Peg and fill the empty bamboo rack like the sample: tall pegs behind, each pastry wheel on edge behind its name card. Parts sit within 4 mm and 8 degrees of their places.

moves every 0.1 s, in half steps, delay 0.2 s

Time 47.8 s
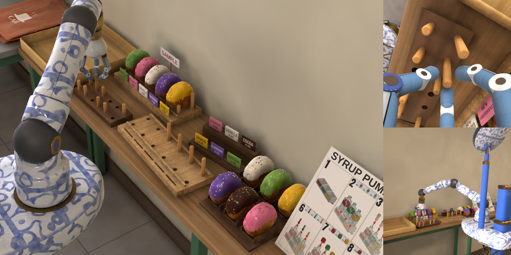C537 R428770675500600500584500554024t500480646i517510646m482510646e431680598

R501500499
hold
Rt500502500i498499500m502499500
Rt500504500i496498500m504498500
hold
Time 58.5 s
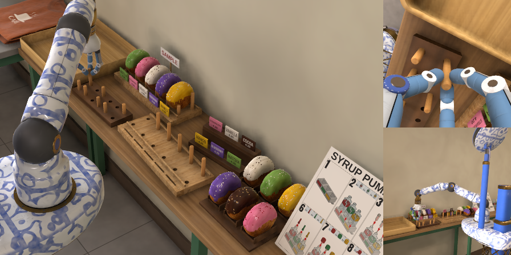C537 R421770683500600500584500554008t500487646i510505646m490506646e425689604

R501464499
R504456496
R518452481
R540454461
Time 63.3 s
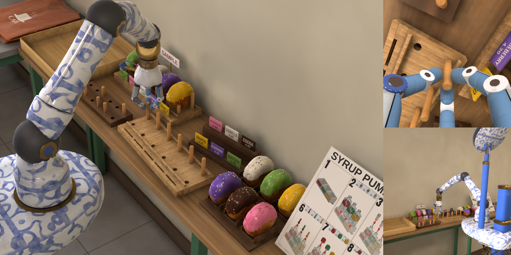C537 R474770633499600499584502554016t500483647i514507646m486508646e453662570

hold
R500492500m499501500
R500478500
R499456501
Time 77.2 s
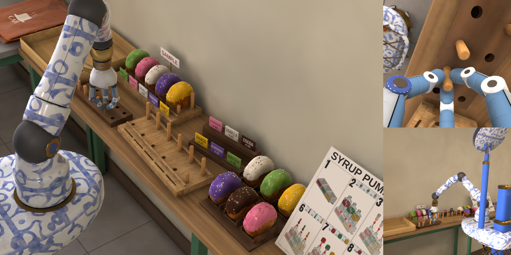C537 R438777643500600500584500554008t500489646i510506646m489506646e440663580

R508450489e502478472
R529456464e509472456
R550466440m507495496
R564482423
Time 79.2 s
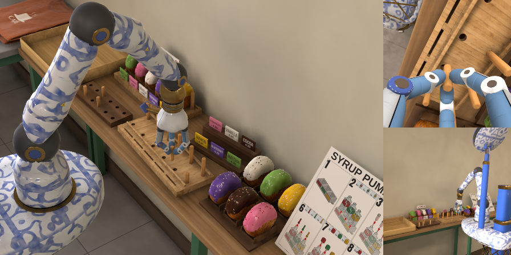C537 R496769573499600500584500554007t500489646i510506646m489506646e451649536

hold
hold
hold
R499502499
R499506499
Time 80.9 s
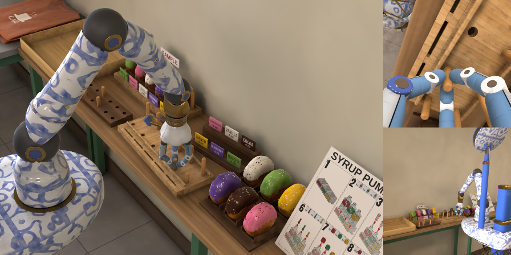C537 R496777572499600501584500554007t500489646i510506646m489506646e457652538

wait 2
Rt500503498i496498498m504498498
Rt500499500i499500500m501500500
Ri501500500m499500500
Rt500499500i501501500m498501500
Rt500498500i502501500m498501500
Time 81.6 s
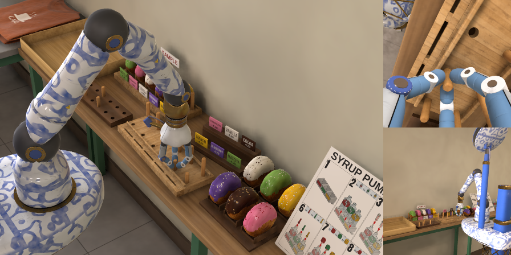C537 R496778572499600501584500554010t500488647i512507647m487507646e457652538

Rt500497500i503502500m498502500
Rt500492500i506503500m495503500
Rm496503500
hold
hold
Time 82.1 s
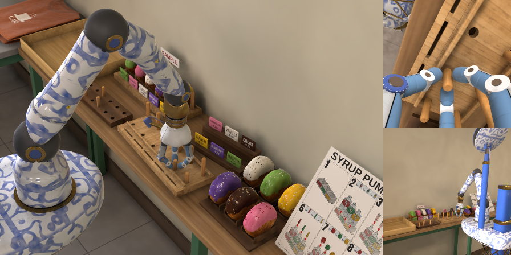C537 R496778572499600501584500554022t500481647i516509647m483509646e457652538

R499490499
R499474499
R499452501
R496426507
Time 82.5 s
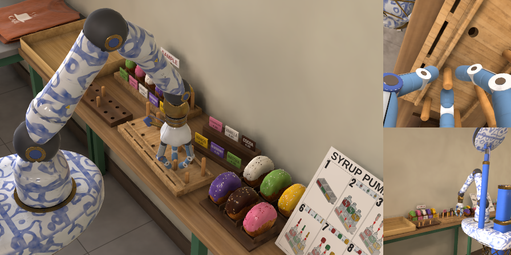C537 R496775571499600501584500554025t500479647i518510647m482510646e455651537

R485412519
R472412534
R457430553
R443456570
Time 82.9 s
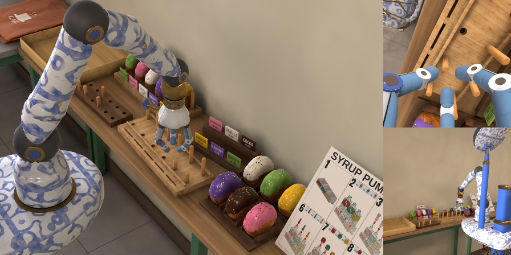C537 R493759575500600501584500554025t500479647i518510647m482510646e444645535

R436478577
R433492583
R432498582
R431500583
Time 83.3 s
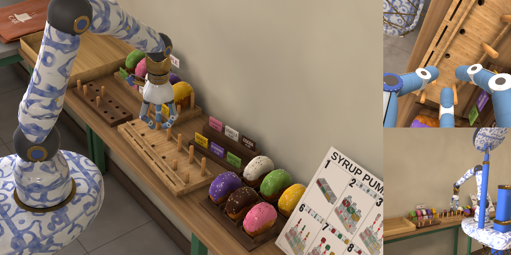C537 R481752591500600500584500554025t500479647i518510647m482510646e437643540

R432500582
R433500583e512512534
R432502582e513514538
R432500582500500500500e511516544
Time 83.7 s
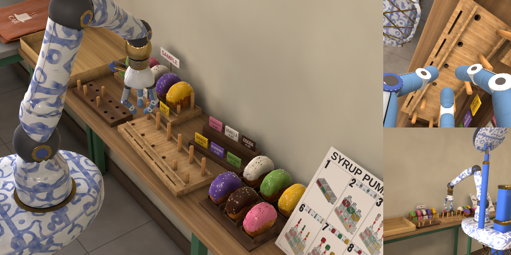C537 R466752609500600500584500554025t500479647i518510647m482510646e438645547

R433502583
R433506583
R432512582
R433518580
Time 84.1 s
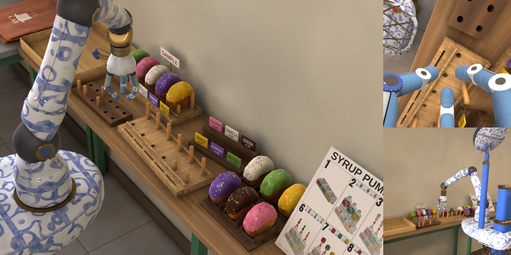C537 R452753626500600499584500554025t500479647i518510647m482510646e440649558

R436526577
R437536576
R443546567
R456556554
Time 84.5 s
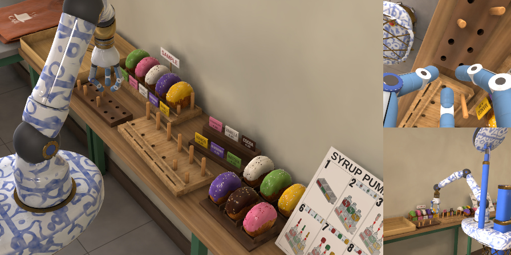C537 R439759643500600499584500554025t500479647i518510647m482510646e440657572

R474556536
R488544516
R497528503
hold
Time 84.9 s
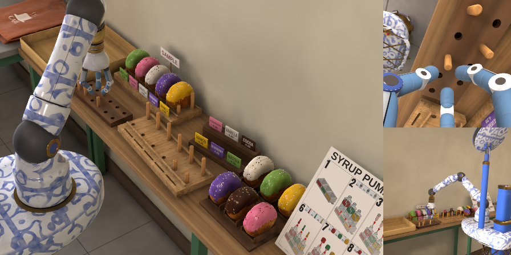C537 R432770651500600499584500554025t500479647i518510647m482510646e438664583

hold
hold
R500500500
R500502500
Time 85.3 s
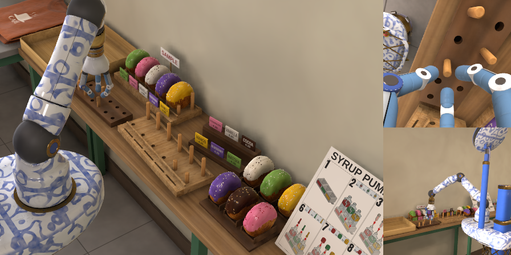C537 R432771651500600500584500554025t500479647i518510647m482510646e439665583

R500514500
R500526500
R500532500
R500530500e511516511
R500518500e510512507
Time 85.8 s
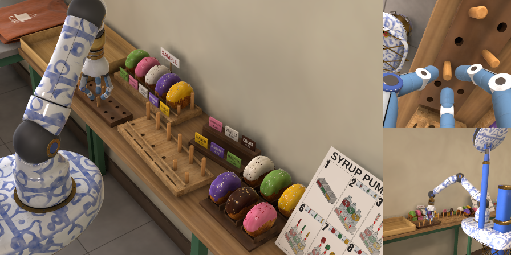C537 R432775651500600500584500554025t500479647i518510647m482510646e439667585

hold
hold
hold
Rt500503500i497499500m502499500
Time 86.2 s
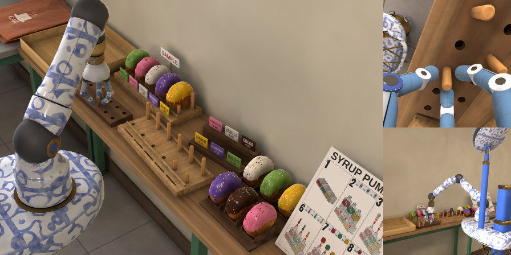C537 R432778651500600500584500554025t500479647i518510647m482510646e440668586

Rt500505500i495498500m506496500
Rt500505500m505497500
Rt500505500i495497500m504498500
Rt500505500i496497500m504498500
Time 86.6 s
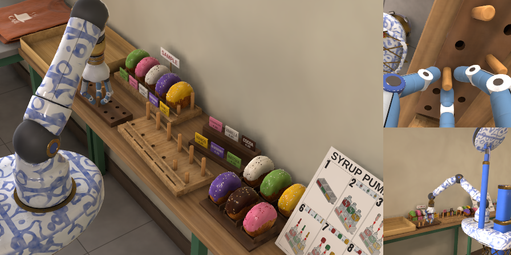C537 R432778651500600500584500554016t500484647i514508647m486508646e440668586

Rt500502499i496498498m503498499
Rt500506497i492495495m508495496
Rt500506497i492495495m508495496
R500498500
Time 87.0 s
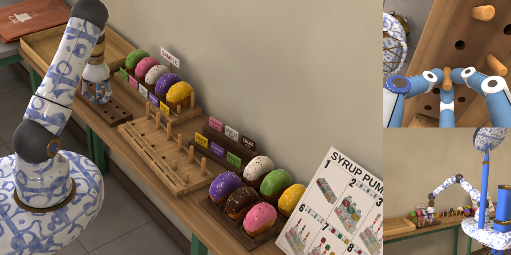C537 R432778651500600500584500554009t500487646i510506646m489506646e440668586

R500486500i493496497
R501472499
R504458496
R510454487
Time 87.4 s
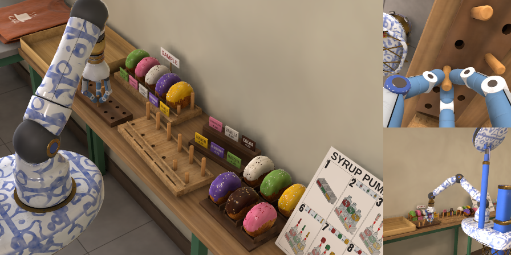C537 R432775651500600500584500554008t500488646i510506646m489506646e440667584

R529458464
R551466441
R563478427
R567490423
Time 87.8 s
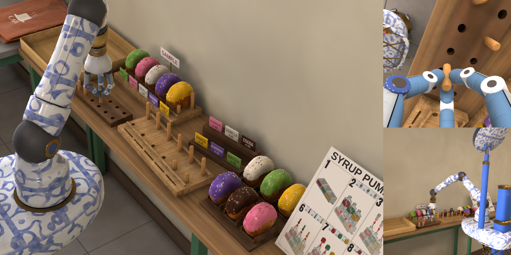C537 R438767644500600500584499554008t500488646i510506646m489506646e441660576

R568498421
R570500420
R570500420
R570500420
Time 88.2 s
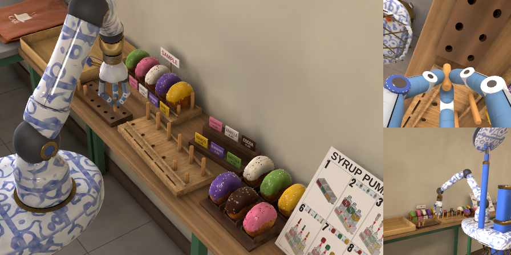C537 R452766628500600501584500554008t500488646i510506646m489506646e444653563

R568500421e515486447
R568498421
R570500420
R568500418
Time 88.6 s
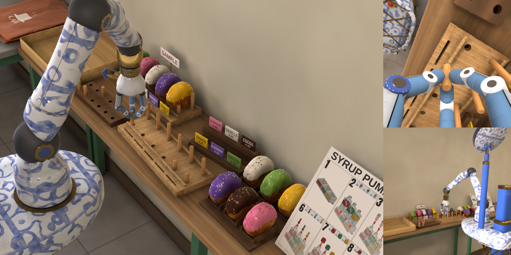C537 R466766611500600501584500554008t500488646i510506646m489506646e447650552

R568500421
R568500421
R561508428
R551516441
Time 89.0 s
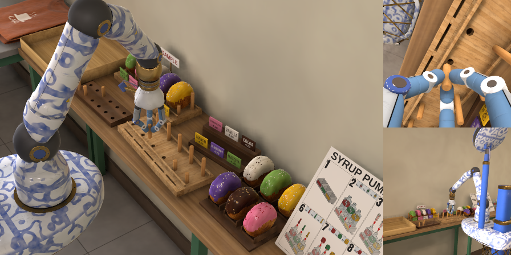C537 R481766594500600501584500554008t500488646i510506646m489506646e448648543

R532524464i494496497m507496496
R515526484
R504516496
R500506500
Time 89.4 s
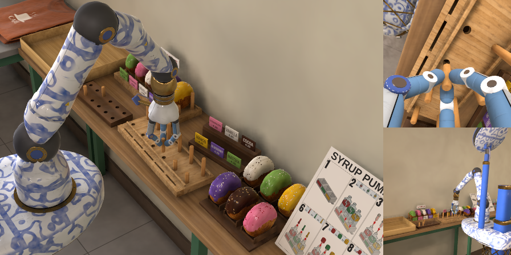C537 R488770585499600500584500554008t500488646i510505646m490506646e452650540

hold
hold
hold
R500502500
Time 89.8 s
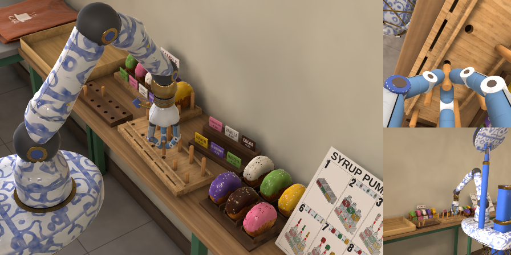C537 R488771585500600500584500554008t500488646i510505646m490506646e452650541

R500506500
R500510500
R500510500
R500510500
R500510500
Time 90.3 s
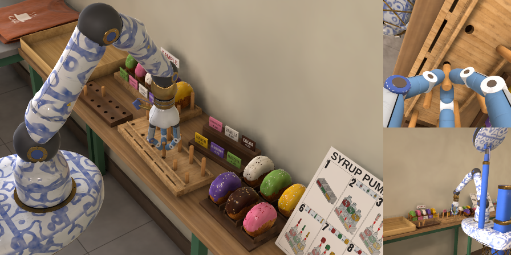C537 R488773585500600500584500554008t500488646i510505646m490506646e454651541

R500510500
R500510500
R500510500
R500510500
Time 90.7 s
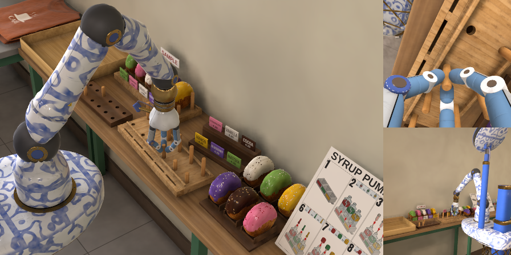C537 R488775585500600500584500554008t500488646i510505646m490506646e455652542

R500510500
R500510500
hold
hold
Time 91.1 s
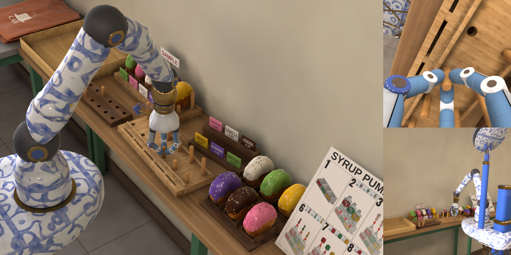C537 R488777585500600500584500554008t500488646i510505646m490506646e456653543

hold
Rt500503499i497498499m504498498
Rt500501500i499500500m501500500
Rt500499500i501500500m499500500
Rt500498500i501501500m498501500
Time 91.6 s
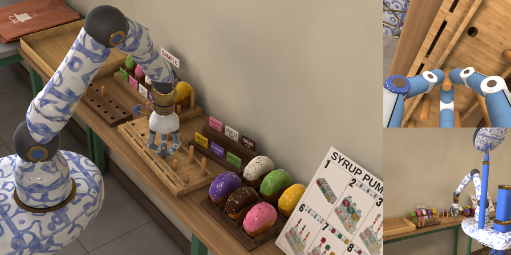C537 R488777585500600500584500554008t500487646i511505647m490506646e456653543

Rt500498499i502501499
Rt500497500i502502500m498501500
Rt500495500i506503500m495503500
Ri505503500
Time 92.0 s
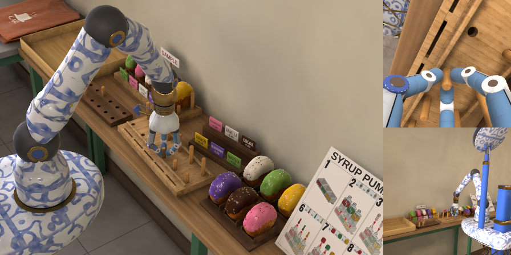C537 R488777585500600500584500554012t500485646i512506646m488507646e456653543

Rt500497500
Rt500498500
R500492500i501501500
R500476500
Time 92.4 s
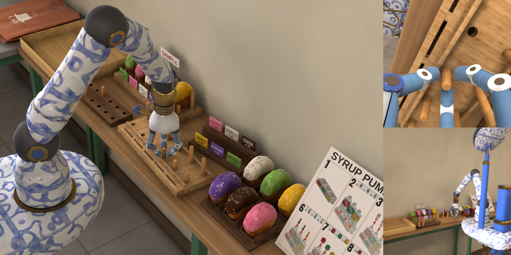C537 R488777585500600500584500554023t500481646i517509646m483509646e456653543

R499452501m499501500
R494424506e459472477
R482420524e456474485
R465440550e465484505
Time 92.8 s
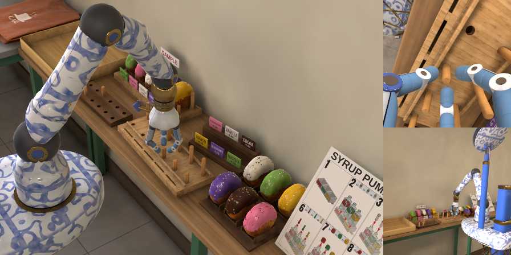C537 R488770586500600500584500554025t500480646i518510646m483510646e451649540

R452466573e482496524
R445486586e496506535
R441498590e503512542
R438502590e506514548
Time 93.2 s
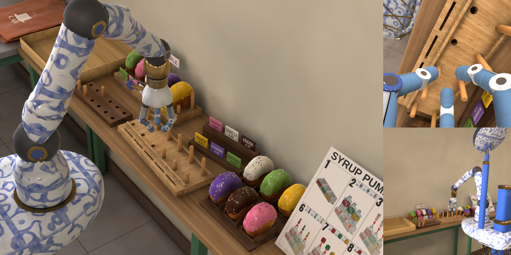C537 R480759597500600500584500554025t500480646i518510646m482510646e446647544

R439500589e505516549
R439500589
R441500590
R441498590
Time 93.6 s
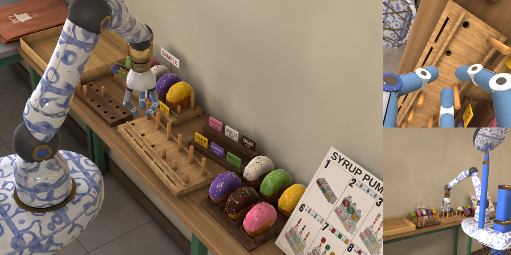C537 R468759616500600499584500554025t500480646i518510646m482510646e447651555

R442500589
R440500587
R439500589
R439500591
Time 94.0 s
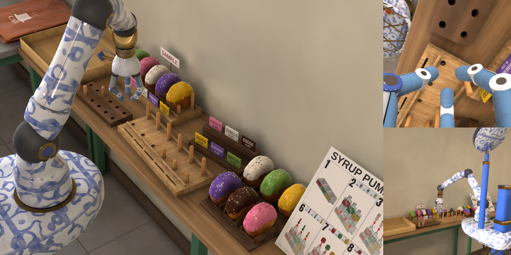C537 R455759635500600499584500554025t500480646i518510646m482510646e446657568

R441504590
R440514587e487550568
R446528579
R457544564
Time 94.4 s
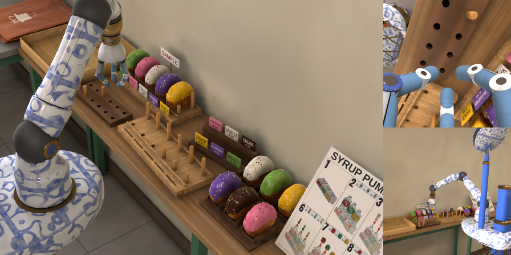C537 R443760654500600499584500554025t500480646i518510646m482510646e442666582

R471548544
R486542523
R497528506
hold
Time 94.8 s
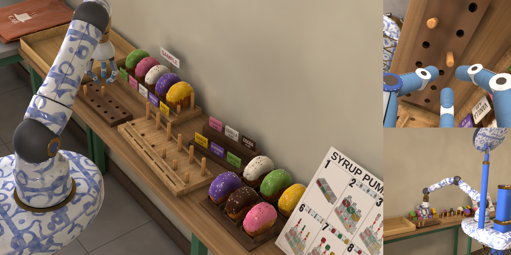C537 R434769666500600499584500554025t500480646i518510646m482510646e439676592

hold
hold
R501512499
R501526499
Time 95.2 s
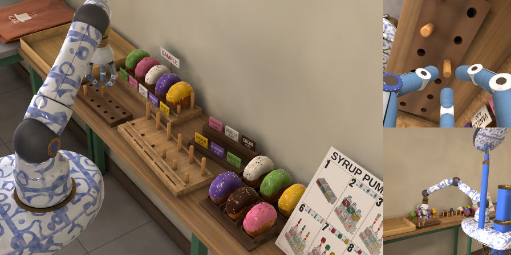C537 R434771667500600500584500554025t500480646i518510646m482510646e440676592

R500532500
R500530500
R500518500
hold
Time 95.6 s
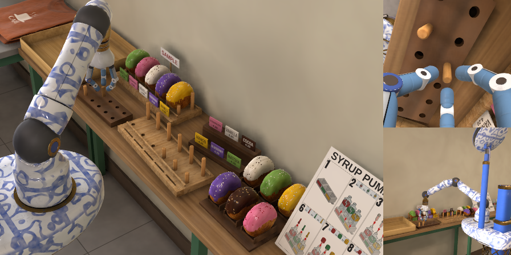C537 R434776667500600500584500554025t500480646i518510646m482510646e440678594

hold
hold
Rt500505500i496498500m504498500
Rt500509500i492496500m508495500
Rt500503499i496498499m504498499
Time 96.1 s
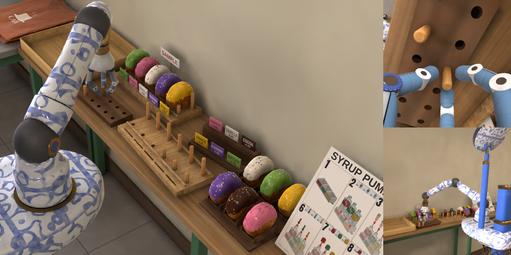C537 R434778667500600500584500554024t500480646i517510646m483510646e440679594

Rt500501500i499500500m501500500
Rt500503500i497498500m503498500
Rt500503500i497498499m503498499
Rt500501500i499499500m501499500
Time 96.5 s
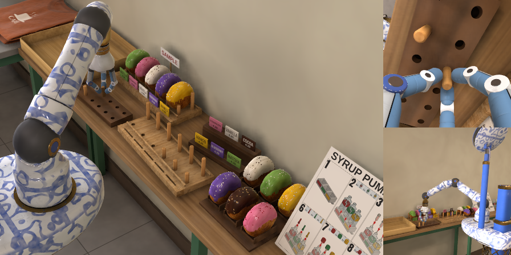C537 R434778667500600500584500554014t500486646i513508646m487508646e440679594

Ri499500500m501500500
Rt500504498i495498498m505498498
Rt500507497i492495496m508495496
R500492500
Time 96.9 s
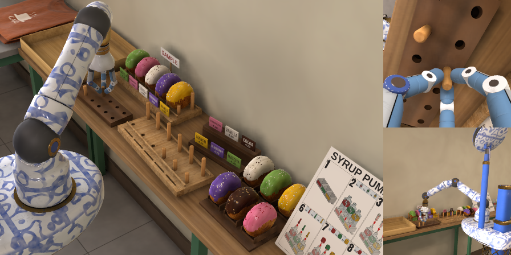C537 R434778667500600500584500554010t500487646i511507646m489507646e440679594

R500476500t500505498
R501460499i493496496
R503448494
R517450474
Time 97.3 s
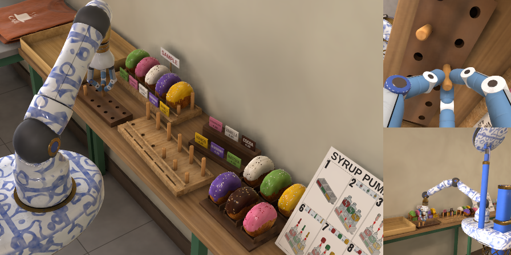C537 R435774667500600500584500554008t500488646i510506646m489506646e440677593

R537464444
R555482420
R562492410e533454432
R562498407e532458430
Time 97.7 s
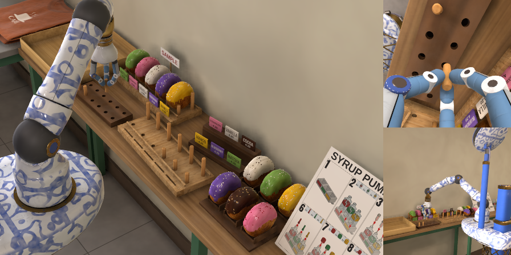C537 R441766657500600501584499554008t500488646i510506646m489506646e443667583

R564500406
R564500406
R564500406
R564500406
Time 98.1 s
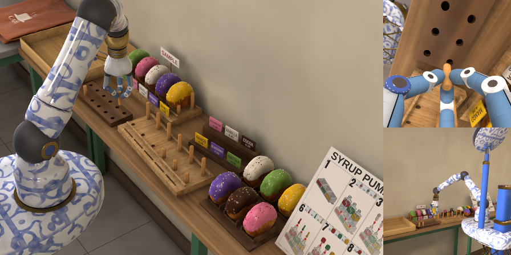C537 R454766637500600501584499554008t500488646i510506646m489506646e448658569

R562500407
R562500407
R562500407
R561502411e511486446
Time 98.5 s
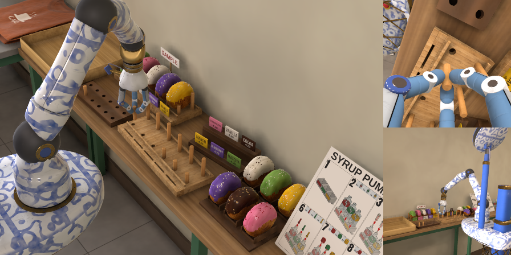C537 R467766617500600501584500554008t500488646i510506646m489506646e449652556

R555506420
R543516439
R522526466
R508526489
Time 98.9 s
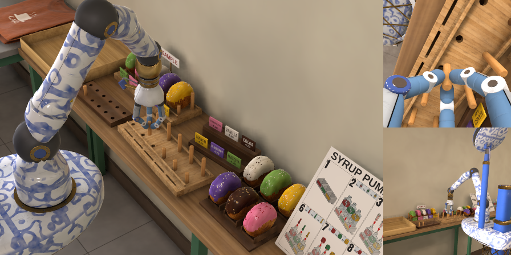C537 R479768600500600501584500554008t500488646i510506646m489506646e451650546

hold
hold
hold
R500502500
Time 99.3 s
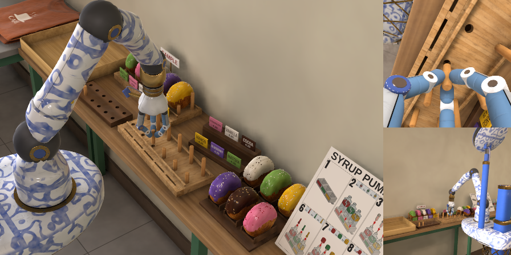C537 R480771599500600500584500554008t500488646i510506646m489506646e453651547

R500506500
R500508500499500499500i494497497m507497496
R500508500
R500510500
R500510500
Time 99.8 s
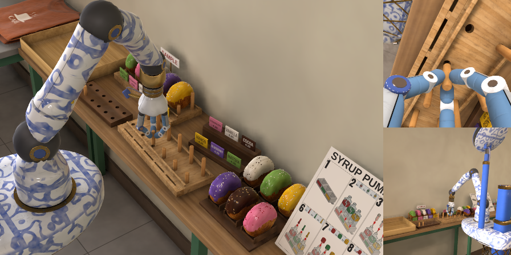C537 R480772599500600499584500554008t500488646i510506646m490506646e453652548

R500510500
R500510500
R500510500
R500510500
